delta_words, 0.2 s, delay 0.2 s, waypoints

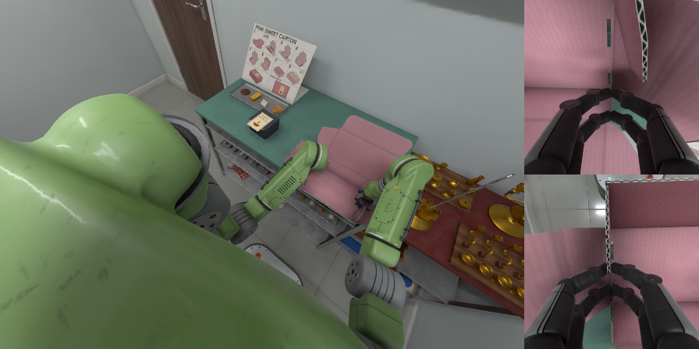R 405 663 244, 0 100 0, -79 0 62, 0, tips 18 -8 146, 18 5 146, -18 6 146, -18 -7 146. L 236 640 420, 34 84 43, -78 0 62, 0, tips 19 7 147, 18 -7 147, -18 -5 144, -18 4 144. Base. Camera 1511, 0 87 50, 100 0 0

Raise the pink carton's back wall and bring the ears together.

R right 2 down 39 away 10 tipaway 1 tipright 1 open 1t500512494i500483491m500482491r500518491 L down 11 away 1 tipnear 1 tipleft 1t500491496i500512495m500508498r500492497 B500500500
